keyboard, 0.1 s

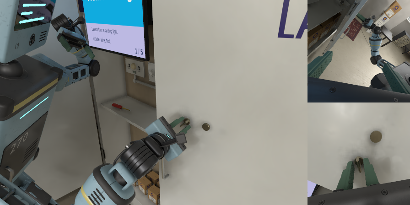R 76 349 627, 60 0 80, 56 71 -43, 22. L -309 177 957, 53 50 -68, -53 -44 -73, 110. Camera 1425, -2 40 92, 100 4 0

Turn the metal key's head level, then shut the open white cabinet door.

R> d1 w1
